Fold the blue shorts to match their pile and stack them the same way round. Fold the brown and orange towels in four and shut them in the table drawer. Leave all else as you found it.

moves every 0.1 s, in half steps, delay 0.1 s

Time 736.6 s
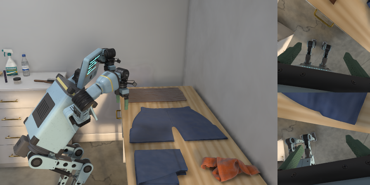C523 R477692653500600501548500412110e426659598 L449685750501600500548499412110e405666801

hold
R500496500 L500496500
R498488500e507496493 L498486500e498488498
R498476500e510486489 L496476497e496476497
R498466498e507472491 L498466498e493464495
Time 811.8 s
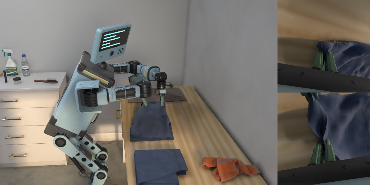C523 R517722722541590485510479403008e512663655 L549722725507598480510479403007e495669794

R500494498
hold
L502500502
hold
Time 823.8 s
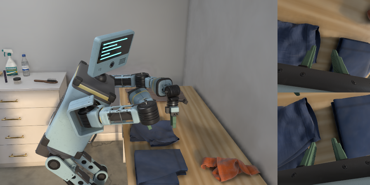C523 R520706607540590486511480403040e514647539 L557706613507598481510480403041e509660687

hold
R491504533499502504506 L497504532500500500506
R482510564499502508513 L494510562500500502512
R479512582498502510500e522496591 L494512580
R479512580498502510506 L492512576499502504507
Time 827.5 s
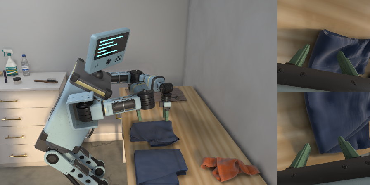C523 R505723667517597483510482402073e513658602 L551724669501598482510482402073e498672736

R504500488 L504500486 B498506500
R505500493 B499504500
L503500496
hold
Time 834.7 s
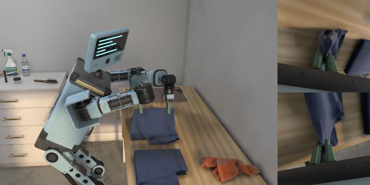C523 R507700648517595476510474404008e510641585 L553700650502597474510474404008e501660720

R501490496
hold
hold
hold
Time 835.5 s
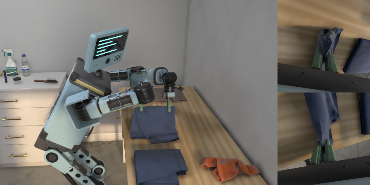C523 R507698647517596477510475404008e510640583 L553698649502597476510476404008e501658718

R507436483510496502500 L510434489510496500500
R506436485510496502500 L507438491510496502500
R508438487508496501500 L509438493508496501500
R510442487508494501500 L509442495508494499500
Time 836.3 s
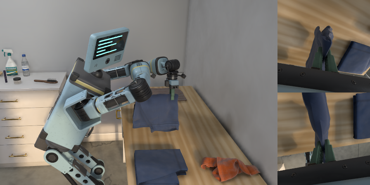C523 R512675641518598490525485404008e504629570 L557676650504599486525485404008e499644707

R512478490500474500500 L501476531500472500500
R512478488500474500500 L502478529500474500500
R514476488500474500500 L501476531500474500500
R514478490498474500500 L501478531500474500500
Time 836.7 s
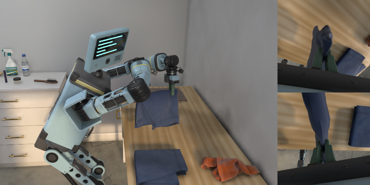C523 R515671639520598494544485411008e503630566 L557671656507599487544485411008e498641712

R518484491498474500500 L502484529500474500500
R521492493498474500500 L500492524500474498500
R523496494498476500500 L498496524498476498500
R523496495498476500500 L496496524498476498500
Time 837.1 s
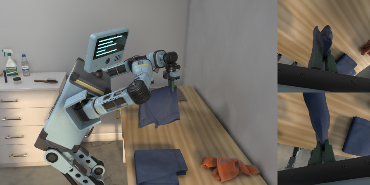C523 R519668637521598497560484422008e503632564 L557668662510599488560484421008e497640718

R523496495498476498500 L497496522498476500500
R523496494498476498500 L499496522498476500500
R523496494498476498500 L499496522498476498500
R523496495498476498500 L496494524498474498500
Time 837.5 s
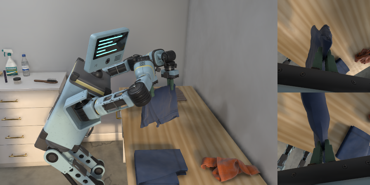C523 R524667636523597500573483434008e504634562 L556667667513598488573482433008e497640724

R523496495498476500500 L496494524498474498500
R523496495498476500500e499504492 L496496524500476498500
R523496494498476498500e497500491 L499496522500476500500
R523494494498476498500 L497496522498476500500
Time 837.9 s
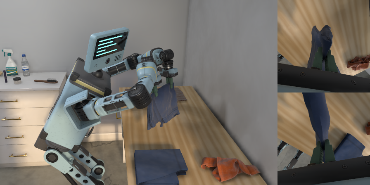C523 R529666635524597503583481448008e504635560 L556666672517598490583481448008e495639729

R523496495498474498500 L493498521498476498500
R524500500496474497500 L491498519499474496500
R524500502497476495500 L489498517501474494500
R524500502499476496500 L489498517501474494500
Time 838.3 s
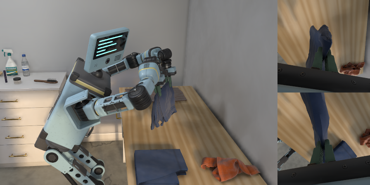C523 R535666635525597507591479465008e505637560 L554666676520598492591479465008e494638734

R524500502499474496500 L488500514499474496500
R526500502499474496500 L488500514499474496500
R526500502499474496500 L488500514501474496500
R526500504499474496500 L488498514501474496500e490488515
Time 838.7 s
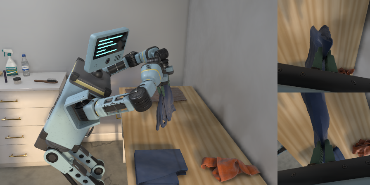C523 R541666636527596511595475483008e505640560 L551666679525597496595475483008e492638738

R526498502499476496500 L488498514499474496500e489490517
R526498502499476496500 L488498514499476496500e489492517
R526500502499474496500 L487500516501476496500
R522500501499476496500 L488498514501476496500
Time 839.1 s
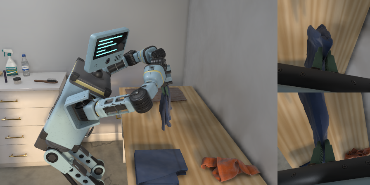C523 R546666637527595516596472501008e506642560 L548666681528596500596472501008e490636741

R514500498499486496500 L492498511501484496500
hold
hold
hold
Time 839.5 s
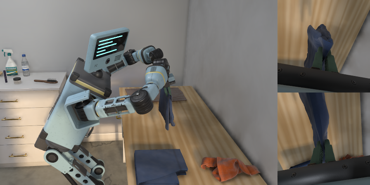C523 R549666637528594519595470510008e507642560 L547666683530595503595470510008e489635742

hold
hold
hold
hold
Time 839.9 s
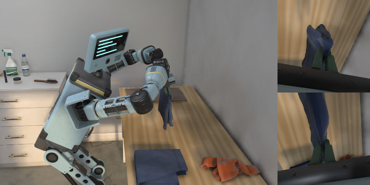C523 R549666637528594519595470510008e507642560 L547666683530595503595470510008e489635742

hold
hold
hold
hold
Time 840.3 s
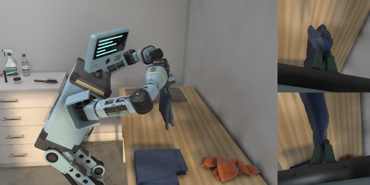C523 R549666637528594519595470510008e507642560 L547666683530595503595470510008e489635742

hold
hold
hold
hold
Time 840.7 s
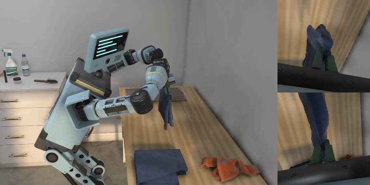C523 R549666637528594519595470510008e507642560 L547666683530595503595470510008e489635742

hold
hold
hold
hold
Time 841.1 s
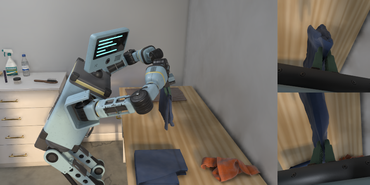C523 R549666637528594519595470510008e507642560 L547666683530595503595470510008e489635742

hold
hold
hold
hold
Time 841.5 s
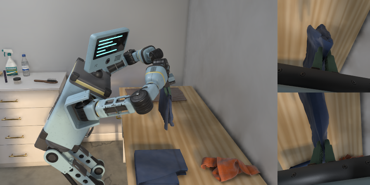C523 R549666637528594519595470510008e507642560 L547666683530595503595470510008e489635742

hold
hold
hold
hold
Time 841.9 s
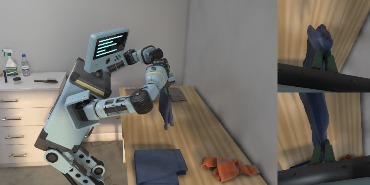C523 R549666637528594519595470510008e507642560 L547666683530595503595470510008e489635742

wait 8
B500498500
B499495500
B499492500
B498489500
B498485500
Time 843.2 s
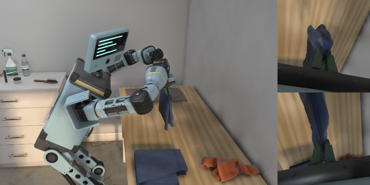C523 R549666635528594519595470510008e506642557 L547666680530595502595470510008e489635739

B497482500
B497480500
B497477500
B496475501
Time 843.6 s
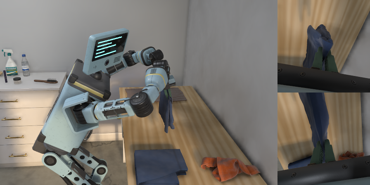C523 R548666627528594519595470510008e506642548 L547666672530595503595470510008e489635730

L501500504 B496472501
B495470500
B495468500
B495466500
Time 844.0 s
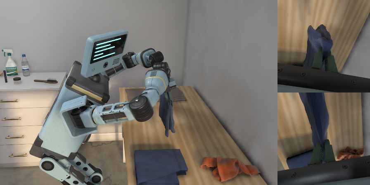C523 R548666615528594519595470510008e506642536 L546666660530595503595470510008e488635718

B495464500
B495463500
B494463501
B494462501
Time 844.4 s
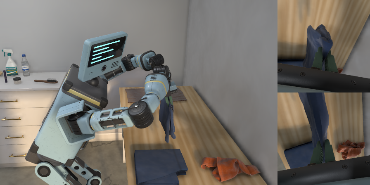C523 R547666599528594519595470510008e505642520 L545666644530595503595470510008e487635701

B494461500
B494460500
B494461500
B494461501
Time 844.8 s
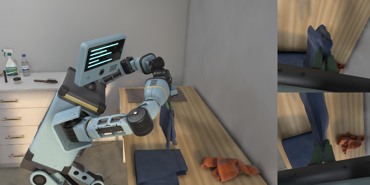C523 R546666582528594519595470510008e504642502 L544666627530595503595470510008e486635684

B494462501
B494462500
B495463500
B495464500
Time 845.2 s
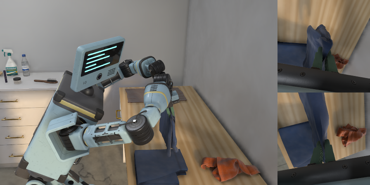C523 R545666565528594519595470510008e503642486 L543666610530595503595470510008e485635668

B495466500
B495468500
B495470501
B496472501
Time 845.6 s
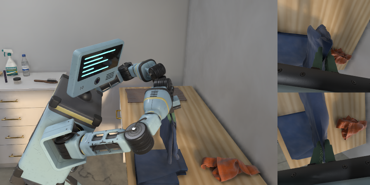C523 R545666550528594519595470510008e503642472 L543666595530595503595470510008e485635653

B496474500
B497477500
B497480500
B497483500
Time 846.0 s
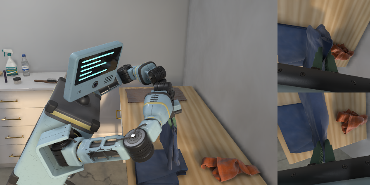C523 R544666539528594519595470510008e503642461 L542666584530595503595470510008e484635643

B498486500
B498488500
B499491500
B499495500
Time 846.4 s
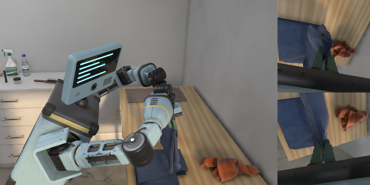C523 R544666533528594519595470510008e502642456 L542666579530595503595470510008e484635638

hold
hold
hold
hold
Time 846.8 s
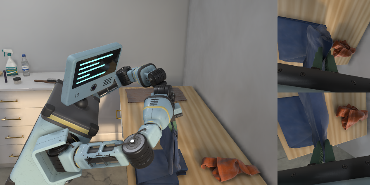C523 R544666533528594519595470510008e502642456 L542666578530595503595470510008e484635637

hold
R500500500500500500500 L500500500500500500500
hold
hold
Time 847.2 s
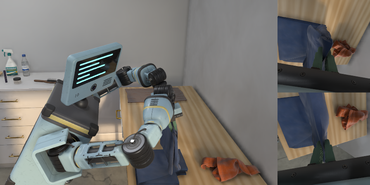C523 R544666533527594520595470511008e502643456 L542666578530595503595470510008e484635637

hold
hold
hold
hold
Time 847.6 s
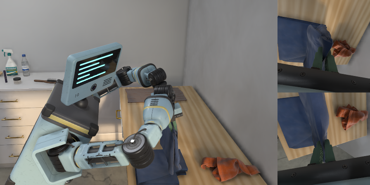C523 R544666533528594520595470511008e502643456 L542666578530595503595470510008e484635637

hold
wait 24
R514506498498502498500 L514506500500500498500
R529514498499502496500 L528514500501500496500
R535520497499502496500 L536520502503500496500
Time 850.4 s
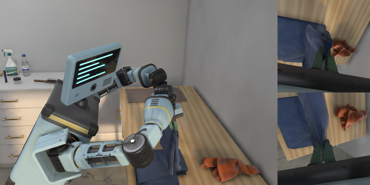C523 R547667533529594519594469510008e503643456 L545667578531595503594469510008e485636636

R537520498499502494500 L536520502503500494500
R536518500 L536520502501500494500
R533520499499502494500 L534520501501502494500
R522524499 L524522502
